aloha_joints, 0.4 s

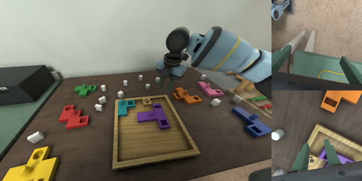R joints 134 40 -83 93 97 -101 -74, 561 -214 94, 1 0 -100, -79 -62 -1, 33. L joints 119 137 -60 137 113 -104 3, 161 505 114, 0 0 -100, 1 100 0, 110. Torso joints 262. Base. Head -10 40. Camera 241 -14 371, 75 -13 -65, -17 -99 0
[2.079, 2.395, -1.040, 2.389, 1.969, -1.811, 0.057, 1.00, 2.334, 0.694, -1.455, 1.627, 1.685, -1.762, -1.288, 0.30, 0.262, 0.000, 0.000, 0.000, -0.169, 0.706]

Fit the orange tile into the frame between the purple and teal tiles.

[2.079, 2.394, -1.041, 2.389, 1.968, -1.811, 0.057, 1.00, 2.305, 0.878, -1.432, 1.589, 1.641, -1.786, -1.517, 0.30, 0.262, 0.000, 0.000, 0.000, -0.169, 0.706]
